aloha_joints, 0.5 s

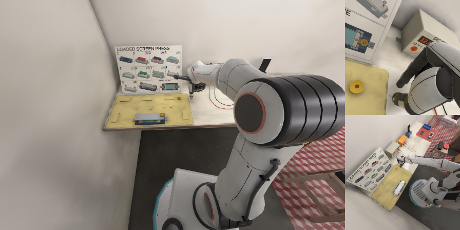R joints -17 11 108 -38 34 37, 662 150 36, 1 0 -100, 99 -12 1, 4, tips 21 48 176, 23 83 180, 9 62 104, -14 57 93, -30 55 83. Torso joints 388. Base. Camera 16 171 588, 62 12 -78, 18 -98 0
[-0.299, 0.192, 1.876, -0.672, 0.598, 0.649, 0.03, 0.021, 0.048, 0.176, 0.023, 0.083, 0.180, 0.009, 0.062, 0.104, -0.014, 0.057, 0.093, -0.030, 0.055, 0.083, 0.388, 0.000, 0.000, 0.000]

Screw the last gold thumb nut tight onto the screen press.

[-0.497, 0.221, 1.811, -0.903, 0.841, 0.977, 0.19, 0.022, 0.034, 0.176, 0.021, 0.100, 0.179, 0.009, 0.062, 0.105, -0.014, 0.057, 0.094, -0.030, 0.055, 0.084, 0.387, 0.000, 0.000, 0.000]
